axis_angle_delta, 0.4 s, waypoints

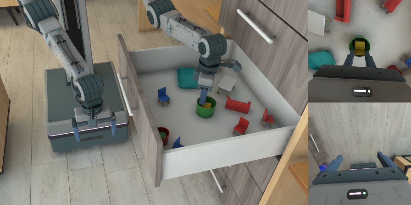R 732 19 643, 0 0 -100, 0 -100 0, 110. L 732 402 735, 0 0 -100, 87 -50 0, 33. Camera 1474 -1 1448, -71 21 -67, 26 96 3

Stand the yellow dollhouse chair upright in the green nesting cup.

right position: 0.0 0.0 0.0; rotation: 0.60 -0.77 0.20 0.1
left position: 0.0 0.1 -0.2; rotation: -0.03 0.38 0.92 0.8; gripper: 4.8
